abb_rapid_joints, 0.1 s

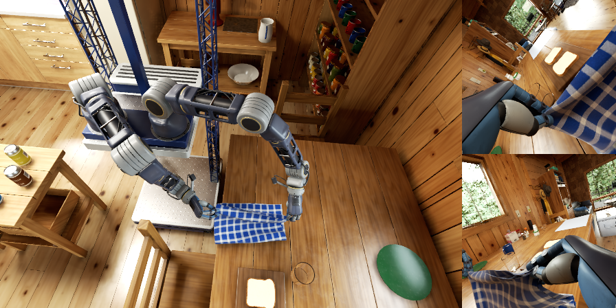R joints -41 84 17 106 -10 -88 56, 481 363 184, -6 96 -27, 99 10 13, 0, tips 8 38 103, 18 39 105, 2 48 107, -11 38 102. L joints 71 73 -8 77 -95 -51 41, 468 664 160, 17 1 -99, -98 -6 -17, 0, tips 13 -31 104, 18 -44 106, 4 -41 106, -10 -38 102. Torso joints 716. Camera 866 434 1116, -59 -3 -81, -9 100 2
T_ROB_R: MoveAbsJ [-41.5,84.1,16.7,105.8,-10.4,-88.2,55.9], vmax, fine, tool0;
T_ROB_R: g_MoveTo 0.0;
T_ROB_R: Set_thumb [8.2,38.1,103.5];
T_ROB_R: Set_index [17.9,39.4,104.6];
T_ROB_R: Set_middle [2.1,47.7,107.2];
T_ROB_R: Set_ring [-10.9,38.2,101.8];
T_ROB_L: MoveAbsJ [71.2,73.3,-8.1,77.1,-95.3,-50.7,40.6], vmax, fine, tool0;
T_ROB_L: g_MoveTo 0.0;
T_ROB_L: Set_thumb [13.3,-31.1,104.2];
T_ROB_L: Set_index [18.2,-43.7,106.0];
T_ROB_L: Set_middle [3.5,-41.5,106.1];
T_ROB_L: Set_ring [-10.5,-38.0,102.0];
Set_torso [716.3];

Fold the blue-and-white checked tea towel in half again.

T_ROB_R: Set_thumb [18.9,76.5,75.8];
T_ROB_R: Set_index [14.8,16.2,90.4];
T_ROB_R: Set_middle [4.5,29.3,97.0];
T_ROB_R: Set_ring [-10.8,37.9,101.7];
T_ROB_L: MoveAbsJ [71.2,73.3,-8.1,77.1,-95.3,-50.6,40.6], vmax, fine, tool0;
T_ROB_L: Set_thumb [19.2,-72.0,77.7];
T_ROB_L: Set_index [14.2,-15.3,88.9];
T_ROB_L: Set_middle [4.6,-26.8,97.0];
T_ROB_L: Set_ring [-10.5,-38.3,102.3];
